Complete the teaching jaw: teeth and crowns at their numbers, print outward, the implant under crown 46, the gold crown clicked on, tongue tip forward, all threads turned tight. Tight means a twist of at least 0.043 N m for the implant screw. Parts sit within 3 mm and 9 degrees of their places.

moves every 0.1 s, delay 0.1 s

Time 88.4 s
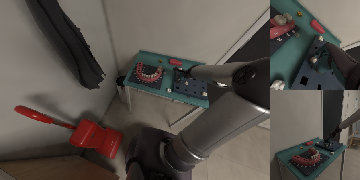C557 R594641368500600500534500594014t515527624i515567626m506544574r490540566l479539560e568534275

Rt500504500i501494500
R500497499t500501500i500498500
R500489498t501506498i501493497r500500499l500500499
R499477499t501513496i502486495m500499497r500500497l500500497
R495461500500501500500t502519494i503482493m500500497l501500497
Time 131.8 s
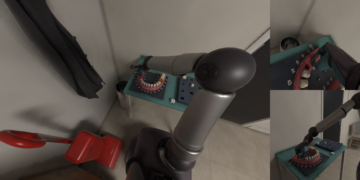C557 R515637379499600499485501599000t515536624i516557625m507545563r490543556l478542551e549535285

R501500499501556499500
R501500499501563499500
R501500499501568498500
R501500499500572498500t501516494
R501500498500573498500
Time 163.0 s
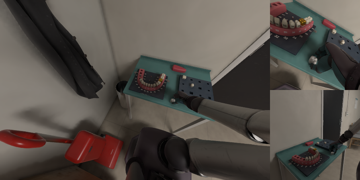C556 R574647325477597508531500595013t515527624i516566625m506544571r490540563l479539557e571529241

R497463500500501500500m500500497l501500498
R497460501499502500500m500500497r500500497l500500498
R487462509499508500500m500500497r500500497l500500498
R475469521499516500500
R473480522500517500500m500500497r500501497l500501498
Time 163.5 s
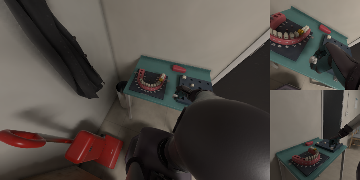C556 R572632327478597509536500593013t515527624i516566625m507544567r490540559l479540554e527528250

hold
R494496505
Rm500501498r499501499l500501499
hold
hold
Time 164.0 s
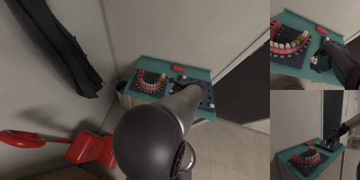C557 R566628332479597511548500588013t515527624i516566625m507544564r490541557l478541552e507537252

Rr500502499l500501499
Re493504506
Re486509511
Re481513515
R497500505500503500500e474520517
R490500513500507500500e467526515
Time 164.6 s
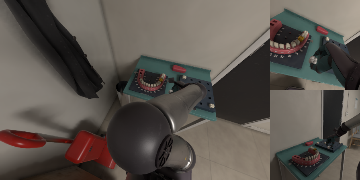C557 R566628332479597511548500588013t515527624i516566625m507545563r490543556l478542551e503539255

R481500526500513500500e458535513
R471499538500519501500e450547512
R463499549500524500500e443563514
R456499557500528500500e442577518
R452500558501531500500e447586519
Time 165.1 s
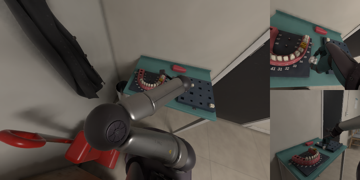C557 R558628344481597515564500577013t515527624i516566625m507545563r490543556l478542551e485555261

R450500556501533501500e460582521
R449501549501534501500e473574521
R450500543501534500500e483565522
R451500535501534500500e491555523
R451499528501534500500e498543525
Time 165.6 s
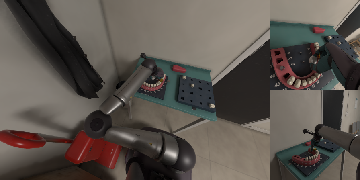C557 R537628367490597522592500540013t515527624i516566625m507545563r490543556l478542551e469588269

R454500522501533500500e504530528
R458501518501530500500e507521527
R468506513501523501500e507514522
R479513508500515501500e505513515
R490514504
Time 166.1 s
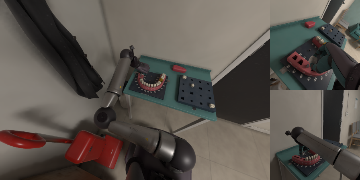C557 R520628377501597524600499499013t515527624i516566625m507545563r490543556l478542551e470602280

R496509501500503501500t503519495i502481494
hold
hold
hold
hold
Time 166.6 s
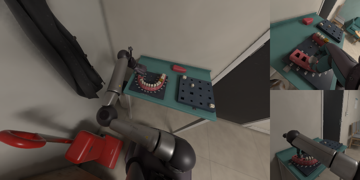C557 R516633379502597524599500489013t516527624i515566625m507545563r490543556l478542551e470605282

hold
hold
R501498498
hold
Rt500519494
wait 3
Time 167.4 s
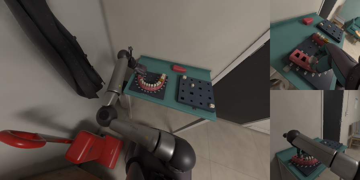C557 R516632378502597524599500489013t516527624i515566625m507545563r490543556l478542551e470604282

R500500499500499500500
R499501499500497500500
R499503499
R500505499
R501506499
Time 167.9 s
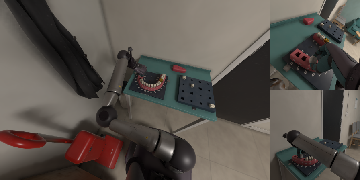C557 R515633378502597524600500491013t516527624i515566625m507545563r490543556l478542551e470604281

R501507499
R500507499
R500507499
R501506499
R501504499
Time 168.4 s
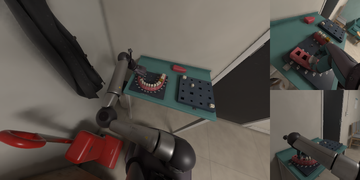C557 R515636378502597524600500492013t516527624i515566625m507545563r490543556l478542551e470606281

hold
R501499499
hold
hold
hold
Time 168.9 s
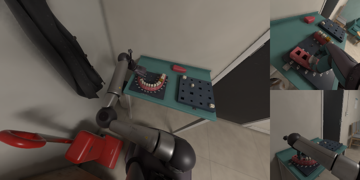C557 R515637378502597524600500492013t516527624i515566625m507545563r490543556l478542551e470606281

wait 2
Rt500519494
hold
R501499499
hold
R501501499
hold
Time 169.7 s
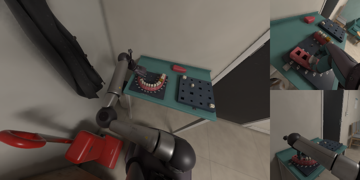C557 R515637378502597524600500492014t515526624i515566625m507545563r490543556l478542551e470606281

hold
hold
R501501499500497500500
R502501498500495500500
R501501498500495500500
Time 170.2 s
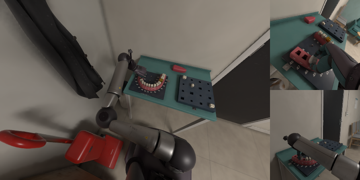C557 R516637379502597524600500492014t515526624i515565625m507545563r490543556l478542551e470606281

hold
R500501499
hold
R500501500
R501501500
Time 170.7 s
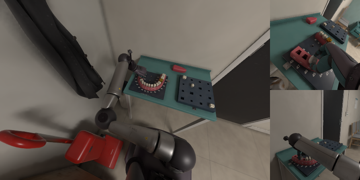C557 R515637378501597524600500497014t515526624i515565625m507545563r490543556l478542551e469606279

hold
R501501499
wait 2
R501500499t500510498i502491498
Rt499500500i500499500
R501499499t500498500i500502500
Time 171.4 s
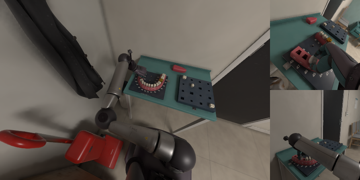C557 R516637379501597524600500497014t515526624i515566625m507545563r490543556l478542551e469606279

R501496499t500496500i499504500
R501487499t500494500i500508500m500499503r500499502l500499501
R503477498500499500500m500499506r500496504l501497503
R517472495499494499500t500498500i500504500r500499505l501498506
R535473491498488499500m500500506r500499503l500499504e501482496
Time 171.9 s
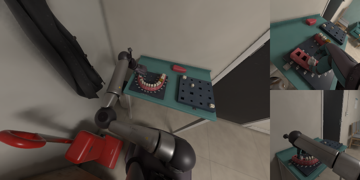C557 R516632378501597524600500497024t515519624i515574626m507543567r490541558l478540553e470604280

R556481487497481498500i500499500m500500506r500501505l500500502e501480494
R570490484496476497500t500501500l500500502e503475495
R578497483496473497500e508466500
R580501482495472497500t500501500i500498500r500499503l501499503e514457505
R581502481496472496500i500499500r500499501l500500502
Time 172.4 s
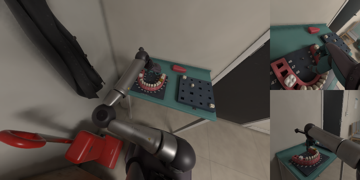C557 R541626373497598518596498528023t515520624i515573626m507543574r490541564l478540557e471593278

R581501481496472496500t500501500i500498500r500499501l501500502
R581501481496473496500i500501500e548429518
R581501481496472496500i500500499e563426519
R581501482496472496500i500501500
R580501482496472496500
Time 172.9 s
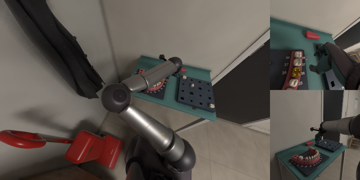C557 R575628365495599510577497564022t515521624i515572625m507543574r490540566l479539560e487566285

R580500482496472496500e592444514
R578500482496472496500t500501500i500499500e589460515
R574501483497474496500e581477518
R566505484497476496500e570490520
R548517488498483497500e552501520
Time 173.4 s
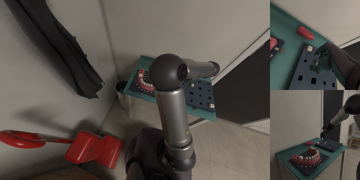C557 R607629358498600502546500589021t515522624i515572625m507543574r490540566l479539560e524544292

R530528492499489498500e535507520
R513533495
R505530497
R502520498
hold
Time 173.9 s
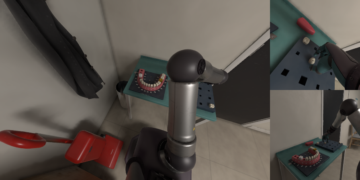C557 R618640355500600500534500594021t515522624i515572625m507543574r490540566l479539560e540545300

hold
R500500499
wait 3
R500500499t500505500i500495500
hold
R500501499i500495500
